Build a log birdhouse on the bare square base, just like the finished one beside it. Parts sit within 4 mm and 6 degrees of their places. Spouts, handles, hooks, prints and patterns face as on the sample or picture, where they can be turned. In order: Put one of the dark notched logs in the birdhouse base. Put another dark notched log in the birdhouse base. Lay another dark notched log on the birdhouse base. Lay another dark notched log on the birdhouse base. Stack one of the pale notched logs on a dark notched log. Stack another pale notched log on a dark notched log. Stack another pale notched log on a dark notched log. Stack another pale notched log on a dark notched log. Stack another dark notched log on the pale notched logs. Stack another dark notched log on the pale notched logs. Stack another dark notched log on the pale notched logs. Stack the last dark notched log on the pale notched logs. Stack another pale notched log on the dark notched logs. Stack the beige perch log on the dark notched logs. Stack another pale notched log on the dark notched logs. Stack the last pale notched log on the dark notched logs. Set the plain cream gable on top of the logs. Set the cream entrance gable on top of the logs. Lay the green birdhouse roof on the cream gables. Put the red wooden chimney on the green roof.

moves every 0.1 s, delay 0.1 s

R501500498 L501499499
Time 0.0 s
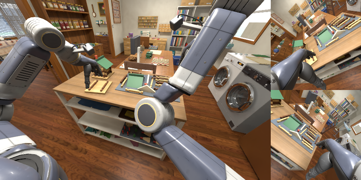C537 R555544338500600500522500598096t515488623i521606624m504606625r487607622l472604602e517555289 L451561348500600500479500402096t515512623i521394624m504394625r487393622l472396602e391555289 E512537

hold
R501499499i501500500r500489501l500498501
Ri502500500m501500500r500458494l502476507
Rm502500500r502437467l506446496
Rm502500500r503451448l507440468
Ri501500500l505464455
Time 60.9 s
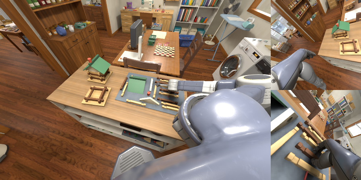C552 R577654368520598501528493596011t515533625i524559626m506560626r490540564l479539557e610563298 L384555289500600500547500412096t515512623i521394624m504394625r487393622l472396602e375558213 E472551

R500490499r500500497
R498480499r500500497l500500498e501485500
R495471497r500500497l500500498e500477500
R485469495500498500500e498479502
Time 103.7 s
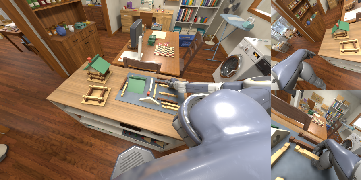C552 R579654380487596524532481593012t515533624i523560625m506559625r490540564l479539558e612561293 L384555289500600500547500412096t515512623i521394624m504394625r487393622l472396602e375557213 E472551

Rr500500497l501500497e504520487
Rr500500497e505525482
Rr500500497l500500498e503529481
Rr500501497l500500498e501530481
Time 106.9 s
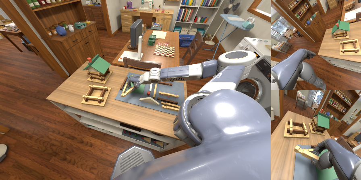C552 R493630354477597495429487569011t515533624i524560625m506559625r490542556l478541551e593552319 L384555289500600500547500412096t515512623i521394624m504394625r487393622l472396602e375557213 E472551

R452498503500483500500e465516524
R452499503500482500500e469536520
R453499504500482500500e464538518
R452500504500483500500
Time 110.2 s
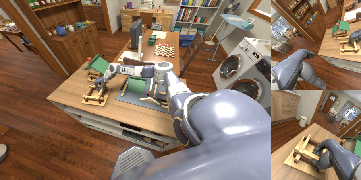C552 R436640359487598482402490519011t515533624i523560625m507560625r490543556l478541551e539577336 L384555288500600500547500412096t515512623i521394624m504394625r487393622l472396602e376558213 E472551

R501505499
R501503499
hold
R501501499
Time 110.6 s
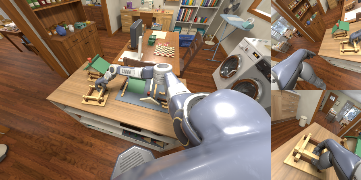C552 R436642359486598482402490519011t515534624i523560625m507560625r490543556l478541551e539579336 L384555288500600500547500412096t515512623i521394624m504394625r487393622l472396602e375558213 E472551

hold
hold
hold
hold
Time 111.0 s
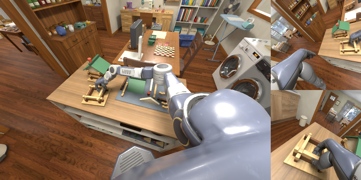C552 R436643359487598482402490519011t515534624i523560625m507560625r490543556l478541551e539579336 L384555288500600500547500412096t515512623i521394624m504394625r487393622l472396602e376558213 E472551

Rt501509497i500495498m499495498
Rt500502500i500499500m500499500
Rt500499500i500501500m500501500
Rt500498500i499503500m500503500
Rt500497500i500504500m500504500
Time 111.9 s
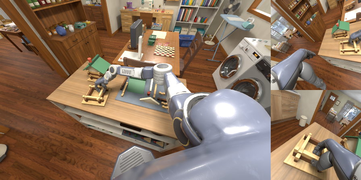C552 R436643359487598482402490519021t515529624i523565625m506565626r490542556l478541551e539579336 L384555288500600500547500412096t515512623i521394624m504394625r487393622l472396602e376558213 E472551

R502492499e500493502
R504487500l500500503
R512487502501500500500r500500502l500500503
R524490504502501500500r500500502l500500502
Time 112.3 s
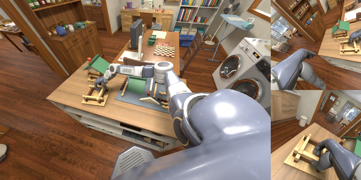C552 R436640359486598483402490519022t515528624i523565625m506566626r490540562l479539557e540576336 L384555288500600500547500412096t515512623i521394624m504394625r487393622l472396602e376557213 E472551

R538494506504502499500r500500502e534491501
R549497508506502498500r500500502l500500501e542487499
R553499509507502497500
R552501509507503497500
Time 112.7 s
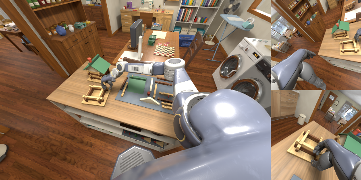C552 R452637362488599489403490521022t515528624i523565625m506566626r490540565l478539559e554572337 L384555288500600500547500412096t515512623i521394624m504394625r487393622l472396602e376557213 E472551

R550505508507503497500e537492491
R545510507506502497500
R534515505504501498500
R521518503502501499500
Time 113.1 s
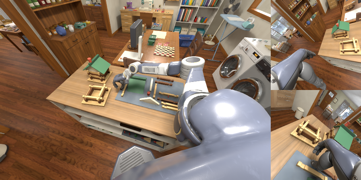C552 R473639367492600500403492524022t515528624i523565625m506566626r490540566l478539560e571568332 L384555288500600500547500412096t515512623i521394624m504394625r487393622l472396602e375557213 E472551

R509516501
R502511500
R500505499
hold
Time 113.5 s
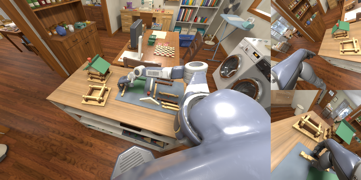C552 R479646368493600502403493525022t515528624i523565625m506566626r490540566l478539560e575573330 L384555288500600500547500412096t515512623i521394624m504394625r487393622l472396602e375557213 E472551

hold
R501502499
R501505500500499499500
R501508500e494504502
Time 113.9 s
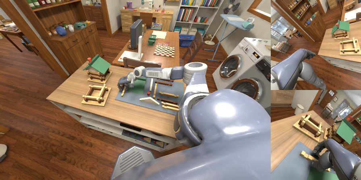C552 R479647368493600502403493525022t515528624i523565625m506566626r490540566l478539560e575574330 L384555288500600500547500412096t515512623i521394624m504394625r487393622l472396602e375557213 E472551

R501510499e496504501
R501511499
R501509499
R501505499
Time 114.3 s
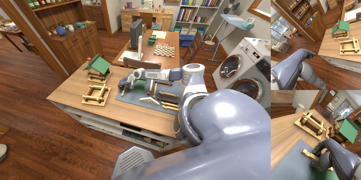C552 R479652368494600501403494524022t515528624i523565625m506566626r490540566l478539560e573575330 L384555288500600500547500412096t515512623i521394624m504394625r487393622l472396602e375557213 E472551

R501503499
hold
R500500499
hold
hold
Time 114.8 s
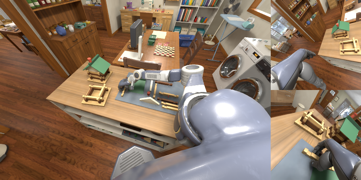C552 R479653368494600501403494524022t515528624i523565625m506566626r490540566l478539560e573577330 L384555288500600500547500412096t515512623i521394624m504394625r487393622l472396602e375557213 E472551

Rt500504500i500496500m500495500
Rt500505500
Rt500505500i500495500m500494500
Rt500505500i500495500m500494500
Rt500500499i500495500m500499500
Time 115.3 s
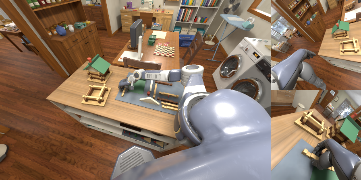C552 R479653368494600501403494524015t515532625i523562625m506562626r490540566l478539560e573577330 L384555288500600500547500412096t515512623i521394624m504394625r487393622l472396602e375557213 E472551

Rt501506498i500498499m500497498
Rt501513496i499497498m499495497r500500497l501500497
Rt502518494i499495497m499492496
R501498499i499494498r500500497
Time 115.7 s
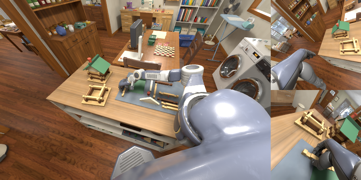C552 R479653368494600501403494524012t515533624i524560625m506560626r490540565l479539559e573577330 L384555288500600500547500412096t515512623i521394624m504394625r487393622l472396602e375557213 E472551

R501494499t501515495i499493498r500500497l501501497
R500487499
R498477499r500500497l500500498
R496468499r500500497l500500498e500480504
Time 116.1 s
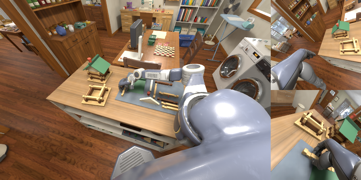C552 R479651368494600501403494524011t515534624i524560625m506560625r491540561l479540555e574575330 L384555288500600500547500412096t515512623i521394624m504394625r487393622l472396602e375557213 E472551

R488466497500499500500e493477507
R479469495e485479509
R469474493500498500500r499501498l500501498e477484510
R462479492e469487511
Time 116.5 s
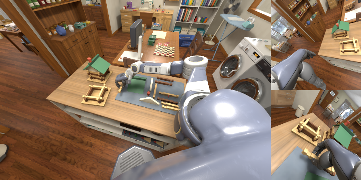C552 R473637367494600502403494523011t515534624i523560625m506560625r491540558l479540553e571566333 L384555288500600500547500412096t515512623i521394624m504394625r487393622l472396602e375557213 E472551

R457485492500499500500e462489511
R453490491500498500500r500502499l500501499e458494509
R451493490e453499507
R451496489500498500500e452501504
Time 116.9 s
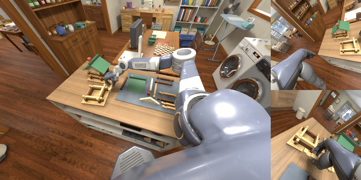C552 R455630364494600501402494520011t515534624i523560625m506560625r490541556l478541551e556560337 L384555288500600500547500412096t515512623i521394624m504394625r487393622l472396602e375557213 E472551

R451499490501498500500e451503500
R451499490501498500500e450507497
R451499490e450509493
R452500490500499500500e452509488
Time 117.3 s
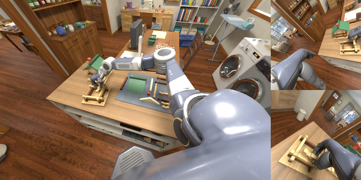C552 R432629360495600501402495517011t515534624i523560625m506560625r490542556l478542551e535561338 L384555288500600500547500412096t515512623i521394624m504394625r487393622l472396602e376557213 E472551

R456500491e454507485
R462503492500499501500e457509484
R473506494501499501500e468511486
R484509496e479511489
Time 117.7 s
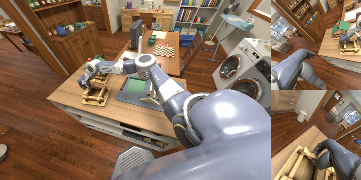C552 R412631356495600500401495516011t515534624i523560625m506560625r490542556l478542551e514566332 L384556288500600500547500412096t515512623i521394624m504394625r487393622l472396602e376558213 E472551

R494510498
R500509500
hold
hold
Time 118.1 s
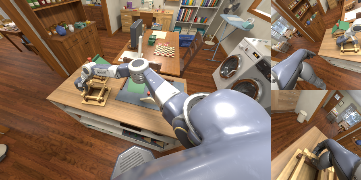C552 R407634355495600501401495515011t515534624i523560625m506560625r490542556l478542551e509569329 L385555288500600500547500412096t515512623i521394624m504394625r487393622l472396602e376557213 E472551

hold
R502499499
hold
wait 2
Rt500514495i499492497
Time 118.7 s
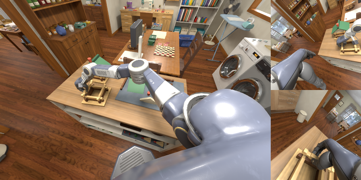C552 R407635356495600501401495515011t515534624i523560625m506560625r490542556l478542551e509569329 L385555288500600500547500412096t515512623i521394624m504394625r487393622l472396602e376557213 E472551

R502500499500499500500
R502503498500498501500
R502506498501498502500
R503509498
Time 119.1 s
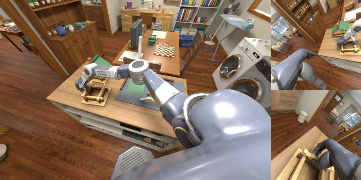C552 R408636355494600501401494514011t514533624i524559625m506560625r490542556l478542551e509570329 L385555288500600500547500412096t515512623i521394624m504394625r487393622l472396602e376557213 E472551

R503510498500499500500
R502508499
R501506499
R501505499
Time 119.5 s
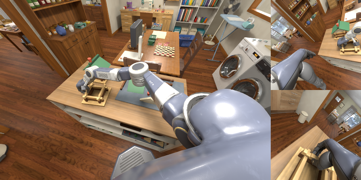C552 R408640355494600501401493512011t514533624i524559625m506560625r490542556l478542551e509573329 L385555288500600500547500412096t515512623i521394624m504394625r487393622l472396602e376557213 E472551

R502504499
hold
hold
hold
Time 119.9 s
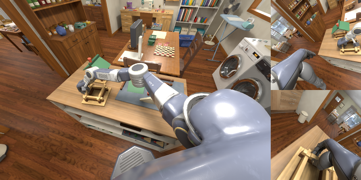C552 R408641355493600502401493512011t514533624i524559625m506559625r490542556l478542551e509574328 L385555288500600500547500412096t515512623i521394624m504394625r487393622l472396602e376557213 E472551

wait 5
R502498500
R502494500
R502491499
R502490499
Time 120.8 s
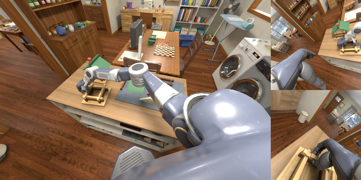C552 R408641355494600502401494512011t514533624i524559625m506559625r490542556l478542551e509573328 L385555288500600500547500412096t515512623i521394624m504394625r487393622l472396602e376557213 E472551

R502492499
R501494499
R501497499
hold
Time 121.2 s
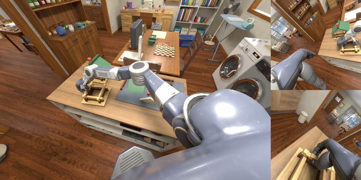C552 R408638355494600502401493513011t514533624i524559625m506559625r490542556l478542551e509572329 L385555288500600500547500412096t515512623i521394624m504394625r487393622l472396602e376557213 E472551

hold
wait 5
R502501499500501501500t502515496m500493497
R502503498500502501500
R502505498501502500500
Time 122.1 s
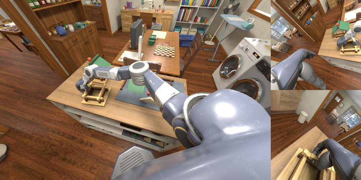C552 R408638355493600502401493513011t514533624i524559625m506559625r490542556l478542551e510572329 L385555288500600500547500412096t515512623i521394624m504394625r487393622l472396602e376557213 E472551

R502505499501502500500
R502505499
R502505499e496501498
R501503499
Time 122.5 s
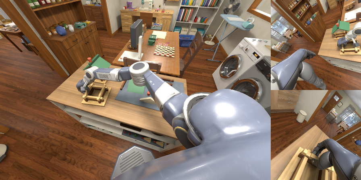C552 R408641355493600502401493516011t515533624i524559625m506560625r490542556l478542551e510573329 L385555288500600500547500412096t515512623i521394624m504394625r487393622l472396602e376557213 E472551

R501501500
hold
R502500499
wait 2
Rt501508498i499496499m500496499
